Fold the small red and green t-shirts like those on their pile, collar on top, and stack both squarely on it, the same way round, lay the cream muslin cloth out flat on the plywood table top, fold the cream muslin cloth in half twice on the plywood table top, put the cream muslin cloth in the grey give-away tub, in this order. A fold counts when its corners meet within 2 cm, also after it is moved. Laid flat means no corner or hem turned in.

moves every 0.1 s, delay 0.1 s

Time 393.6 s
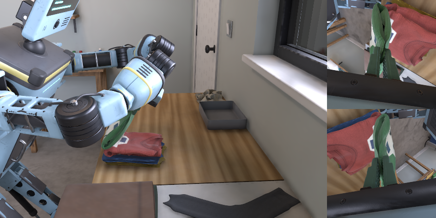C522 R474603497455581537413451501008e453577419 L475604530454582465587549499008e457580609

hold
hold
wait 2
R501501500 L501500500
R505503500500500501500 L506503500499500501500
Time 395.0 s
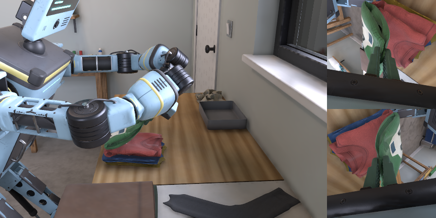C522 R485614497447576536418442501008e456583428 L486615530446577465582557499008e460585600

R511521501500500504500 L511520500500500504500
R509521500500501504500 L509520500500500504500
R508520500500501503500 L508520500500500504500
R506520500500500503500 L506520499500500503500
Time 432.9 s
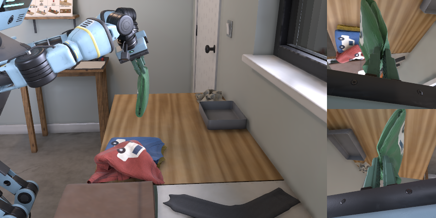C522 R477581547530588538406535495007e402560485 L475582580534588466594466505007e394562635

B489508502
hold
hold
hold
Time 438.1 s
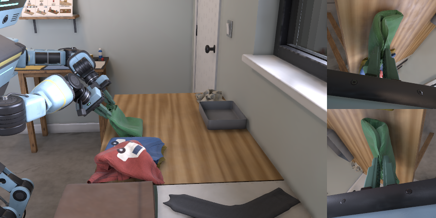C522 R444630549559571539424565496007e390590453 L442631582563571467576435504007e377595671

R491519499500500496500 L490520499501500496500
R491519499500500497500 L492519500500500497500
R492518500500500498500 L493518500500500498500
R493517500 L493518500
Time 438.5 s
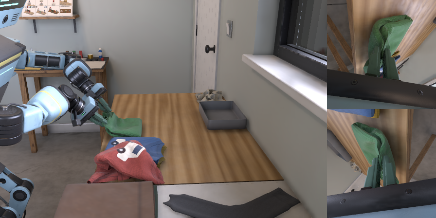C522 R439639549562568539427569496007e388596452 L438640581566568468572431504007e375601671

R494517500500500499500 L494517500500499499500e497508501
R495516499500500498500 L495516500500499498500
R495515499e497508499 L495515500
R496513500500500499500e498506500 L496514500500500499500
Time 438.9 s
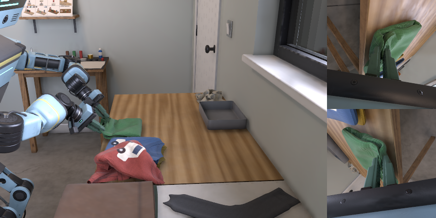C522 R437646549563567539429570496007e387601452 L435647581568566468571430504007e373605672

R498508500e499504500 L498508500
hold
hold
hold
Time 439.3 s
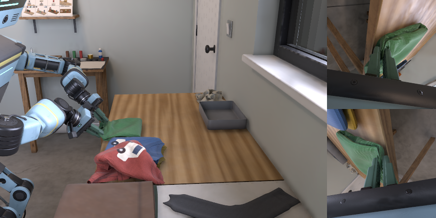C522 R436649549564566539429570496007e387602452 L434649581568566468570429504007e373606672

hold
hold
hold
hold
hold
hold
L500501500
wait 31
R498501500 L499501500
R496502500 L496503500
R495503500 L495504500
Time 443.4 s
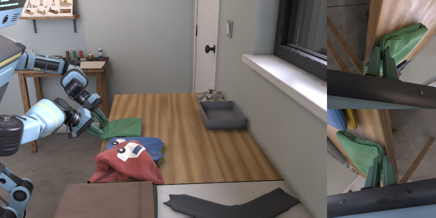C522 R435649549564566539429570496007e387602452 L433650581568566468571429504007e372607672

R496503500 L496503500
R497502500 L497502500
R498502500 L498502500
R498502500 L498502500
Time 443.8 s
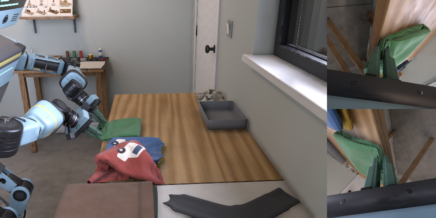C522 R434650549564566539429570496007e386603452 L432651581568566468570429504007e372608672

R498501500500500500504 L499501499500500500504
L499501499
hold
R500501500
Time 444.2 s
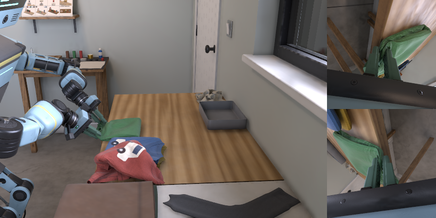C522 R433650549564566539429570496012e386604452 L432651581568566468571429504011e372608672

hold
hold
R500500500500500500505 L500500500500500500506
hold
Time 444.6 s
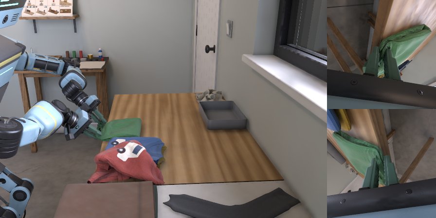C522 R433651549564566539429570496017e386604452 L432651581568566468570429504017e372608672

R499500500
L500501500
hold
hold
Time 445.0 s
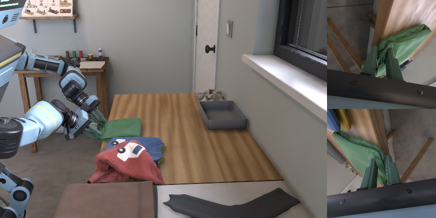C522 R433651549564566539429570496017e386604452 L432652581568566468571429504017e372608672

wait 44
R500501500 L499500500
R498501500 L497500500
R495501499 L495501500500500501500
R492502499500500501500 L493502500
R491502499 L491502499
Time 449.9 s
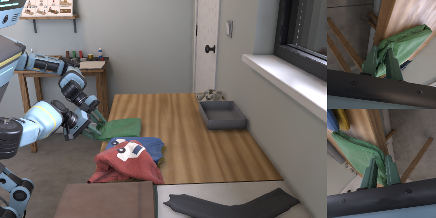C522 R431651549563567539429570496017e386604451 L430652581567566468571430504017e371608672

R490502499 L490502499500500501500
R489501499500500501503 L489502500500500501503
R489500499500500502500 L489501500500500501500
R490500500500500502500 L489500500500500502500
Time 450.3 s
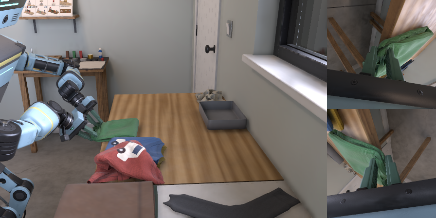C522 R427652548562567539428569496020e385605451 L426653581567567468572430504020e370610673

R490500500500500502500 L490500499500500503500
R489500499500500502500 L490500499500500503500
R489499499500500502500e500497499 L489499499500500502500
R490499499500500502503e501495499 L489499500500500502500
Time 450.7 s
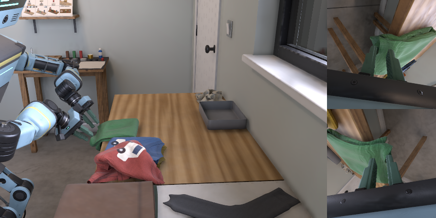C522 R423652548561569539426567496020e384605450 L421652580564569468574433504020e370609673

R494499500e501497500 L493499500
R498500500500500501500e500499500
hold
hold
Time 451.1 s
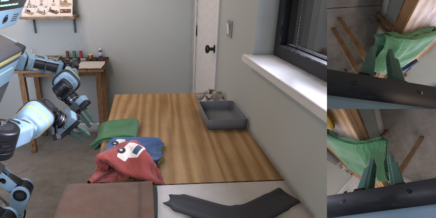C522 R420651548559570539425566496023e384604450 L419652580563570468575434504020e369609674

R500500500
hold
hold
hold
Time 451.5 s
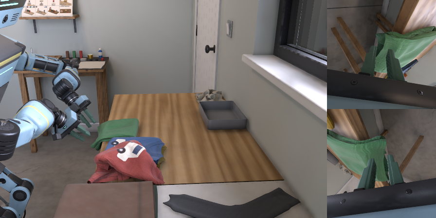C522 R420651548559570539425566496023e384604450 L419652580563570468575434504020e369609674

hold
hold
hold
hold
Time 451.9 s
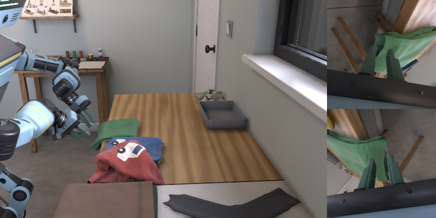C522 R420651548559570539425566496023e384604450 L419652580563570468575434504020e369609674

hold
hold
hold
R499499499
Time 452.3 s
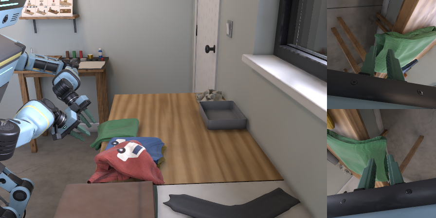C522 R420651548559570539425566496023e384604450 L419652580563570468575434504020e369609674

R497495494500501502500 L497496502501501501500
R495490489499502503500 L493491504502502502503
R495487485499503504500 L491487505503502502500
R495487483500503504503 L490486506503503503500e501485506
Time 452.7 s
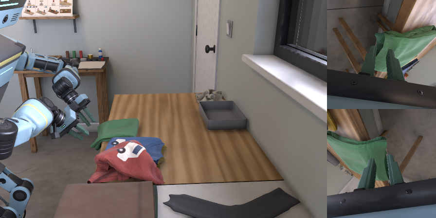C522 R419648545558572538423563497023e383601447 L417650582562572468576435502023e369606675

R495485482500504505500 L490486507504503503500e502483506
R495485480499504505500 L489486507504503503500
R496485479499504505500 L489485507504503503500
R496486478500504506500 L491484509504503504500
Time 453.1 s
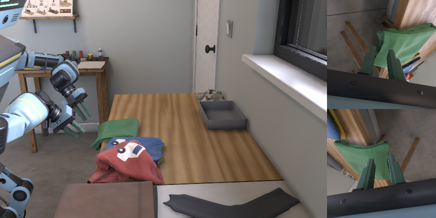C522 R417642536555576534418558502026e379596440 L412643584557576470579439495023e370600678

R497487476499504506500 L493484509504503504503
R498487475499504506503 L494484509505504504500
R499488474499505507500e485484483 L495485510505505504500
R500489472499506507500e484484484 L496485511505506504500
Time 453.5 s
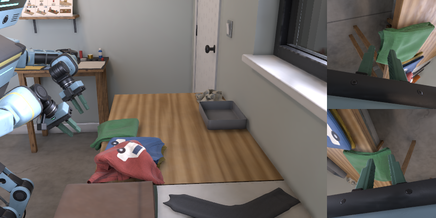C522 R415636526549581531414550507029e373590433 L409636589551581472582444486026e369593680

R503490471499507508500 L496485511505506504500
R505490470499507508503 L496485512505506504500
R508489469499506508500 L497485512504506505500
R510490469498506508500 L497485512504507505500
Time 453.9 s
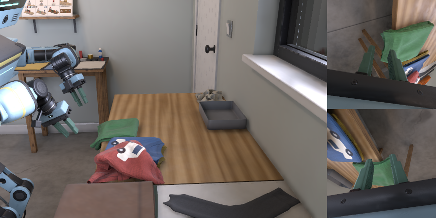C522 R417631513542587525410540515032e366585427 L408630594544586474583450475026e366586683

R512491469498506508500 L497485513505507505500e494484506
R513492469499507507503 L497485514505506504500e494483505
R513493469499507507500 L498487514505506504500e494487505
R513495470499506508500 L498488513505506504500
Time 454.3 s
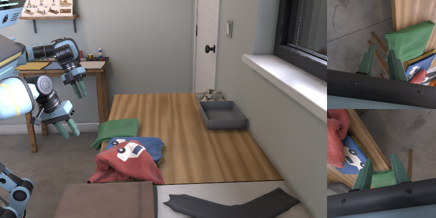C522 R422628500534592520407529524035e361582424 L407624600536590476583458464026e364580686

R514496472499506508500 L498487513505506504500
R513498473498506507500 L498489514505506504503
R512500475498506506500 L498490514504506504500
R512502477498506506503 L499490514504505504500
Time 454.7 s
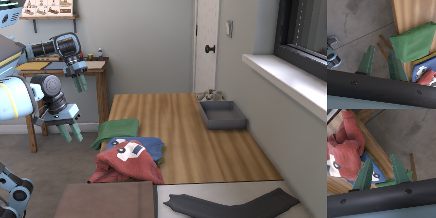C522 R427626487525595516407519531035e361581423 L406619605529594480581465453029e362577687

R512504478499506506500 L499490513504505504500
R513506479499506505500 L499492512504505503500
R513507481498505504500 L499493511504504503500
R512507483498505504500 L499493511503504503500
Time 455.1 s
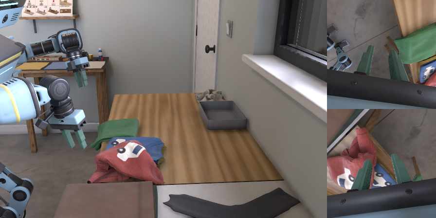C522 R432628478518597512409512539038e362582424 L406615611523596484579472446029e360575688

R512507485499505504500 L499494511503504503500
R510507487499504504503 L499495510503503502500
R506504492 L500497505502502501500
hold
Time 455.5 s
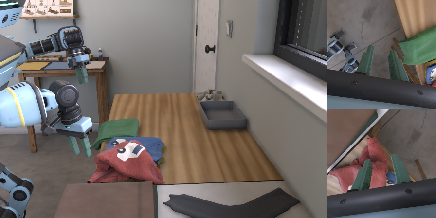C522 R437631472513599510411507545041e365583426 L405612615518597487577478441029e359574689

L500500500
hold
hold
hold
R503506499499500501500
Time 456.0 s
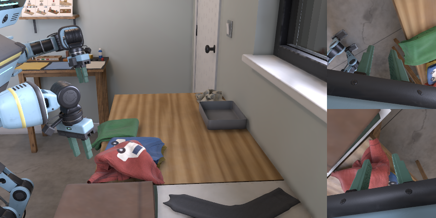C522 R437631472513599510411508545041e365583426 L405612615518598487577478440029e360574689

R506511499497501502500e509499506
R507515499496501503500
R507516499496500504500
R506519499496500504500
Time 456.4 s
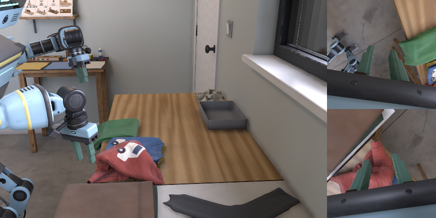C522 R440637471509599505411506545041e369583429 L405612615518598487577478440029e360574689

R506520499496500504500
R505521499
R504521499499500501500
R503520499
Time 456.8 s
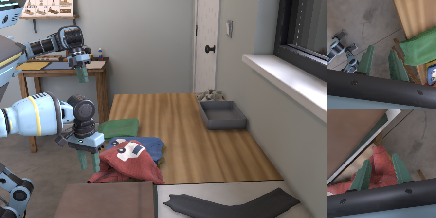C522 R442646470505600501411504545041e373586432 L405612615518598487577478440029e360574689

R503518500
R502517501
R501514501
R500509500
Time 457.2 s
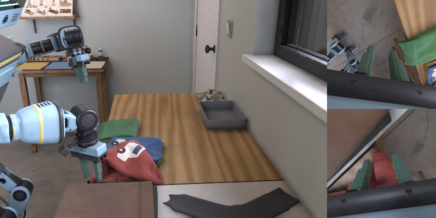C522 R443653471505600501411504545041e374589433 L405612615518598487577478440029e360574689

hold
hold
hold
R500499500500500500479
hold
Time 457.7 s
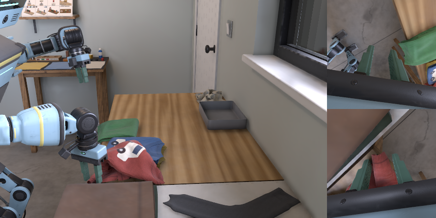C522 R443654471505600501411504545037e373589433 L405612615518598487577478440029e360574689

hold
hold
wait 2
R500500500500500500490
R500500500500500500490
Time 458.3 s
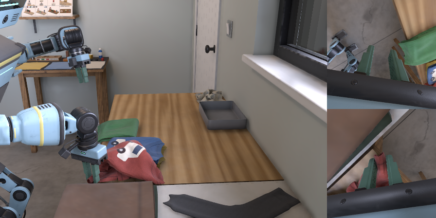C522 R443654471505600501411504545020e373589433 L405612615518598487577478440029e360574689

R500500500500500500493
R500500500500500500495
hold
hold
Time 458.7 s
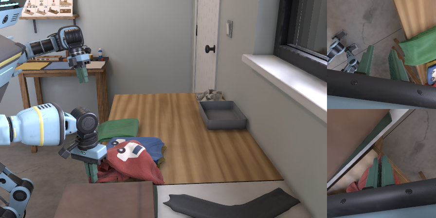C522 R443653471505600501411504545004e373589433 L405612615518598487577478440029e360574689

hold
hold
R500500500500500500490
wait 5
R500493500
R500486500500500499500
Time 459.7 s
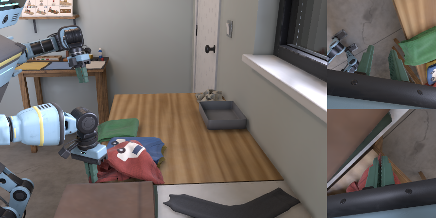C522 R443653471505600501411504545003e373589433 L405612615518598487577478440029e360574689

R500481500
R500481500500499499500
R501479501
R501479501499499499500
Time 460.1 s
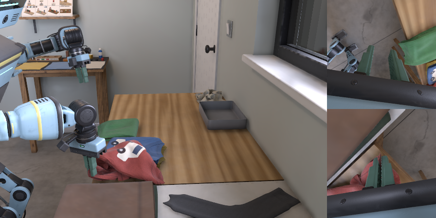C522 R443645471507600501410506544003e373586432 L405612615518598487577478440029e360574689

R500478501499499499500e501489500
R501477500500499499500e498488498
R501476500500499499500
R501475501500499499500
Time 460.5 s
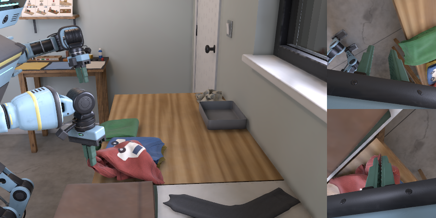C522 R443636471508600500410507543003e373582432 L405612615518598487577478440029e360574689

R501474501500498498500
R501473501500497497500
R502473501499497496500
R503472502499497496500
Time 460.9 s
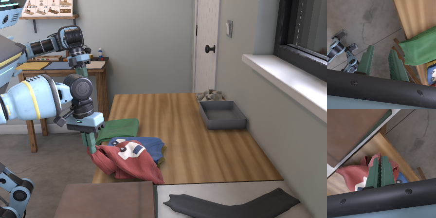C522 R444624471511599501409510540003e372578431 L405612615518598487577478440029e360574689

R503471503500497496500
R504470503500497495500
R504470503499496495500
R505470504499496496500
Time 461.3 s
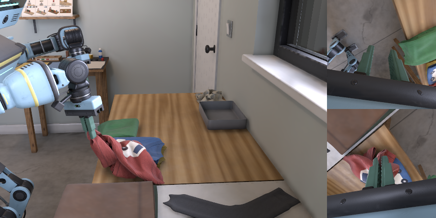C522 R445611472518598501408517536003e372574432 L405612615518598487577478440029e360574689

R505469505500497496500
R505468505500497495500e502486504
R505468504499496495500e501484504
R505468505499496495500e502485505
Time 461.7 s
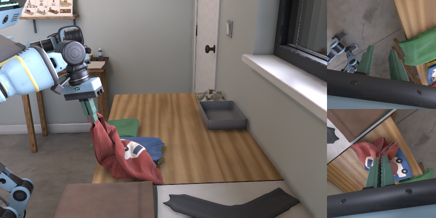C522 R447598474525597501408523531003e373568434 L405612615518598487577478440029e360574689

R505468505499497495500e504490506
R505466505500497494500e504490506
R505468505499496494500e501487505
R506467506499496493500e502486506
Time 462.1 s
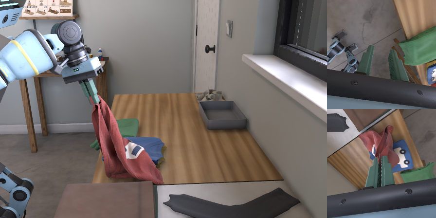C522 R450584476532595502408530526003e375563436 L405612615518598487577478440029e360574689

R506466506499497493500
R506466506499497493500
R506467506498497492500
R506467506499497492500
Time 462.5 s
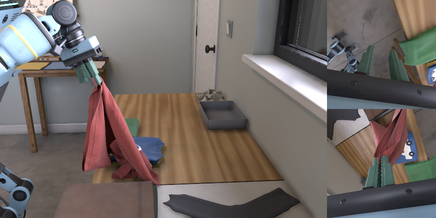C522 R452569479541591502411540521003e376558440 L405612615518598487577478440029e360574689

R505467506499497493500
R506467506499497493500
R506468507498497493500
R506468507499497493500
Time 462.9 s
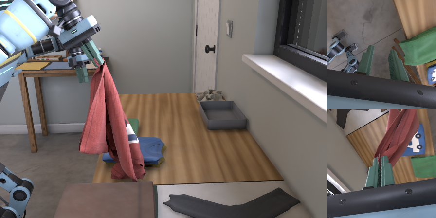C522 R455555482551586502415550516003e377552444 L405612615518598487577478440029e360574689

R506468507499497492500
R505469507499497493500
R505470507499497493500
R506470507498497492500
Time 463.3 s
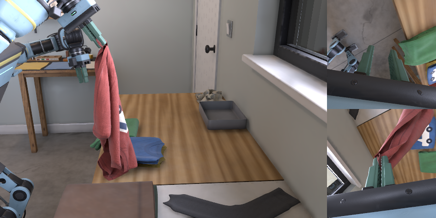C522 R457541485559581503419558511003e378546448 L405612615518598487577478440029e360574689

R506470507498497492500
R505471508498498492500
R505472507498498492500
R505473507498498492500
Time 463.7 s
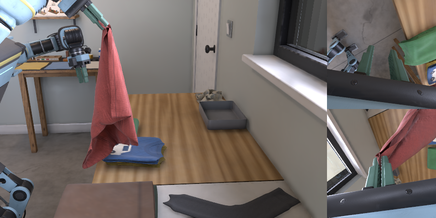C522 R459528488567574503426567506003e378541453 L405612615518598487577478440029e360574689

R505474507499498492500
R505475507499498493500
R505475507499498493500
R504476508498498493500
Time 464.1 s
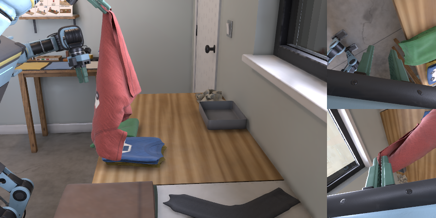C522 R462517491575566504434575503003e378537458 L405612615518598487577478440029e360574689

R504477507498499493500
R504478506499499494500
R504480506499499494500
R504480506499498494500
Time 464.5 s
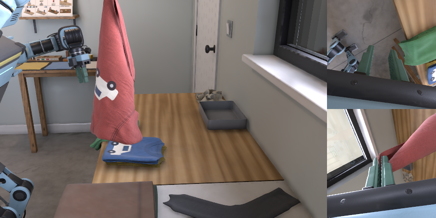C522 R463508494580559504441580500003e378533462 L405612615518598487577478440029e360574689

R503481506499498494500
R503483506499499495500
R502490503
hold
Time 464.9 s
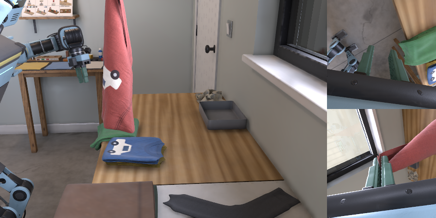C522 R465500496584553505447584497003e378530466 L405612615518598487577478440029e360574689

hold
R500500500
hold
hold
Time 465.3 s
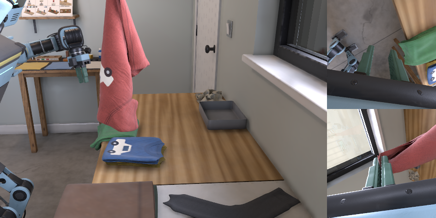C522 R465500496584553505447585497003e378530466 L405612615518598487577478440029e360574689

hold
hold
hold
hold
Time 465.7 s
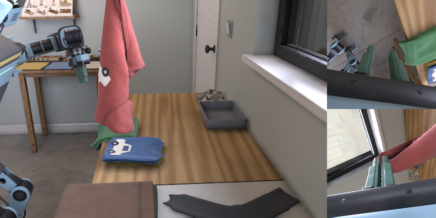C522 R465500496584553505447585497003e378530466 L405612615518598487577478440029e360574689

hold
hold
hold
hold
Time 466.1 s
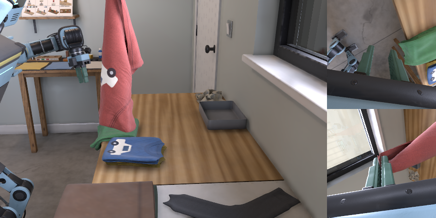C522 R465500496584553505447585497003e378530466 L405612615518598487577478440029e360574689

hold
hold
hold
hold
